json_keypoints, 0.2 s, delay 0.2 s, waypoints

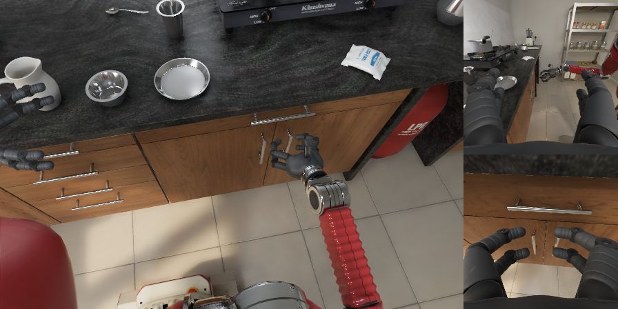R 500 -442 345, 90 7 -44, 10 -100 3, 40, tips 18 -29 134, 18 27 130, -18 27 130, -18 -26 130. L 460 81 639, 8 -99 -7, -100 -8 -1, 126, tips 18 74 147, 18 -74 147, -18 -74 147, -18 74 147. Camera 88 -201 1094, 47 -9 -88, -19 -98 0
{"right": {"points": [392.2, -450.5, 397.4, 497.0, -411.9, 344.3, 502.7, -471.5, 346.0], "thumb": [18.4, -29.4, 134.0], "index": [18.4, 26.5, 130.1], "middle": [-18.4, 26.5, 130.1], "ring": [-18.4, -26.5, 130.1]}, "left": {"points": [450.4, 200.1, 647.3, 386.8, 75.2, 637.8, 532.5, 86.4, 639.9], "thumb": [18.4, 74.0, 146.6], "index": [18.4, -74.1, 146.5], "middle": [-18.4, -74.1, 146.5], "ring": [-18.4, 74.1, 146.5]}}

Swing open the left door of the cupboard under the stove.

{"right": {"points": [393.2, -432.6, 290.0, 499.3, -393.1, 241.8, 506.1, -446.9, 243.2], "thumb": [18.4, -26.8, 131.6], "index": [18.4, 19.9, 127.2], "middle": [-18.4, 19.9, 127.2], "ring": [-18.4, -19.8, 127.2]}, "left": {"points": [450.4, 200.0, 647.2, 386.8, 75.1, 637.8, 532.5, 86.2, 639.8]}}
